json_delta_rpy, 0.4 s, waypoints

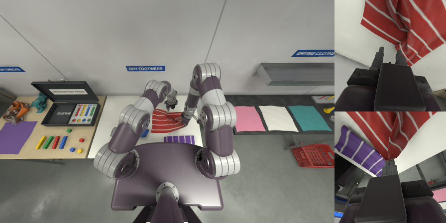R 357 -144 977, -11 0 -99, 85 -52 -10, 3. L 514 -29 950, 7 1 -100, -43 90 -2, 36. Base. Head 0 60. Camera 11 -1 1775, 50 0 -87, 0 -100 0

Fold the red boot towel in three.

{"right": {"position": {"x": -1.2, "y": -1.2, "z": 0.2}, "rotation": {"roll": 0.0, "pitch": 0.1, "yaw": 0.6}, "grip": 0.02}, "left": {"position": {"x": 2.2, "y": -9.6, "z": -4.5}, "rotation": {"roll": -0.3, "pitch": -0.4, "yaw": -1.2}}, "base": {"forward": 0.0, "left": -0.1, "turn_left": 0.0}}
